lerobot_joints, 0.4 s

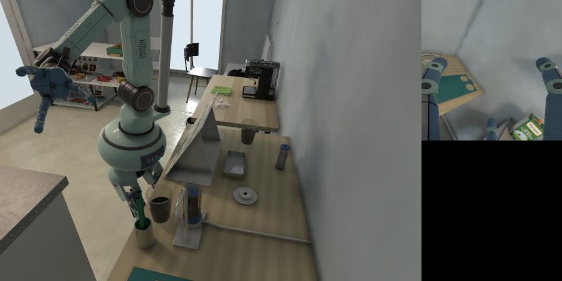R joints 92 -5 133 108 74 -42, 215 -408 1274, 90 -43 -7, -43 -90 7, 142, tips 0 -82 147, 71 41 147, -71 41 147. Torso joints 254. Base. Camera 822 -604 1523, -49 68 -54, 79 61 5
{"j1.pos": 91.9, "j2.pos": -5.3, "j3.pos": 133.1, "j4.pos": 108.3, "j5.pos": 74.0, "j6.pos": -41.6, "grip.pos": 100, "thumb_x.pos": 0.0, "thumb_y.pos": -81.8, "thumb_z.pos": 146.7, "index_x.pos": 70.7, "index_y.pos": 40.8, "index_z.pos": 146.7, "middle_x.pos": -70.7, "middle_y.pos": 40.8, "middle_z.pos": 146.7, "t1.pos": 254.5, "forward.pos": 0.0, "left.pos": 0.0, "turn_left.pos": 0.0}

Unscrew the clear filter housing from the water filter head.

{"j1.pos": 89.2, "j2.pos": -8.5, "j3.pos": 127.4, "j4.pos": 93.4, "j5.pos": 65.8, "j6.pos": -21.8, "grip.pos": 82, "thumb_x.pos": 0.0, "thumb_y.pos": -66.8, "thumb_z.pos": 146.0, "index_x.pos": 56.1, "index_y.pos": 32.5, "index_z.pos": 146.2, "middle_x.pos": -56.1, "middle_y.pos": 32.5, "middle_z.pos": 146.2, "t1.pos": 254.5, "forward.pos": 0.0, "left.pos": 0.0, "turn_left.pos": 0.0}
